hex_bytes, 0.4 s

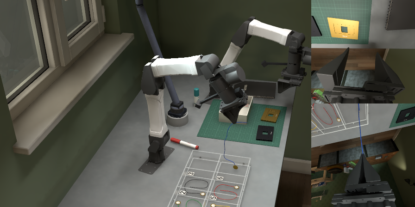R 228 1005 1558, 53 85 -7, 25 -8 97, 1. L 517 1131 2022, -1 100 3, 48 -2 88, 75. Camera 1253, -3 50 86, 100 6 0

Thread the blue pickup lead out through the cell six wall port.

9FA680A706E18AC957FED800800800800800800000
